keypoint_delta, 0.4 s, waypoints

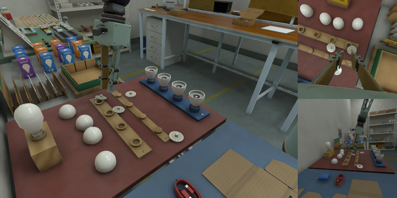R -168 368 634, -15 96 -24, -75 5 66, 32. Base. Camera 436, 0 57 82, 100 0 0

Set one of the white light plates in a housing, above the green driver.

R484521510482494485483492485
